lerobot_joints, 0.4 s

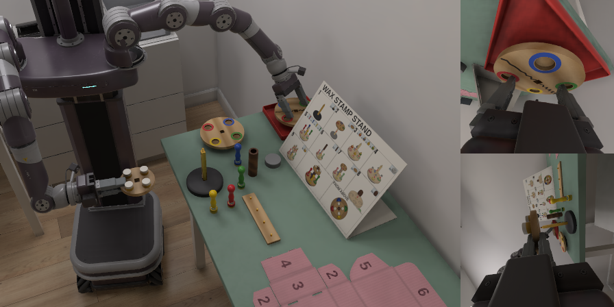R joints -17 87 6 67 -81 -87 109, 449 164 168, -13 99 0, 0 0 -100, 11. L joints 102 81 11 52 64 34 68, 50 775 60, 43 40 -81, -69 73 -1, 86. Torso joints 876. Base. Camera 1444 370 1279, -70 8 -71, 11 99 0
{"right_j1.pos": -17.2, "right_j2.pos": 87.0, "right_j3.pos": 6.3, "right_j4.pos": 67.5, "right_j5.pos": -80.7, "right_j6.pos": -86.8, "right_j7.pos": 109.1, "right_grip.pos": 12, "left_j1.pos": 102.1, "left_j2.pos": 80.6, "left_j3.pos": 10.6, "left_j4.pos": 51.6, "left_j5.pos": 63.8, "left_j6.pos": 34.1, "left_j7.pos": 67.8, "left_grip.pos": 91, "t1.pos": 875.9, "forward.pos": 0.0, "left.pos": 0.0, "turn_left.pos": 0.0}

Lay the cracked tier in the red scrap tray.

{"right_j1.pos": -17.2, "right_j2.pos": 87.1, "right_j3.pos": 6.3, "right_j4.pos": 67.5, "right_j5.pos": -80.7, "right_j6.pos": -86.9, "right_j7.pos": 109.1, "right_grip.pos": 0, "left_j1.pos": 102.3, "left_j2.pos": 81.3, "left_j3.pos": 10.6, "left_j4.pos": 50.9, "left_j5.pos": 64.2, "left_j6.pos": 34.1, "left_j7.pos": 67.3, "left_grip.pos": 81, "t1.pos": 875.9, "forward.pos": 0.1, "left.pos": 0.0, "turn_left.pos": 0.0}
